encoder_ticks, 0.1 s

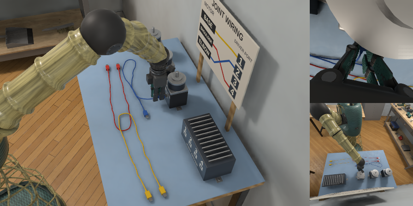R joints 130 21 16 97 -40 -43 51, 787 -267 65, 0 0 -100, -41 -91 0, 17. Torso joints 642. Camera 103 -985 1113, 46 49 -74, 74 -67 1
3531,2288,2232,3148,1594,1560,2623,17,642

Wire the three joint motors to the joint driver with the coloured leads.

3527,2288,2233,3137,1595,1556,2618,0,642
